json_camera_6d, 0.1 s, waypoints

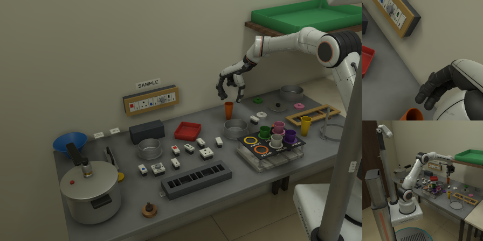R 237 -111 1543, 6 87 49, -78 -27 57, 56, tips 21 28 176, 34 105 177, 9 105 178, -14 57 94, -31 55 85. Base. Camera 842, -6 -85 -52
{"arm": {"position": [0.237, -0.111, 1.543], "rotation": [-0.628, 0.413, -0.659, -0.775, -0.266, 0.573], "gripper": 0.056, "thumb": [0.021, 0.028, 0.176], "index": [0.034, 0.105, 0.177], "middle": [0.009, 0.105, 0.178], "ring": [-0.014, 0.057, 0.094], "little": [-0.031, 0.055, 0.085]}, "base": [0.000, 0.000, 0.000]}

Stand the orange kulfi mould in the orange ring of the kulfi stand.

{"arm": {"position": [0.233, -0.115, 1.555], "rotation": [-0.633, 0.419, -0.651, -0.773, -0.283, 0.569], "gripper": 0.056, "thumb": [0.021, 0.028, 0.176], "index": [0.034, 0.105, 0.177], "middle": [0.009, 0.105, 0.178], "ring": [-0.014, 0.057, 0.094], "little": [-0.030, 0.056, 0.085]}, "base": [0.000, 0.000, 0.000]}
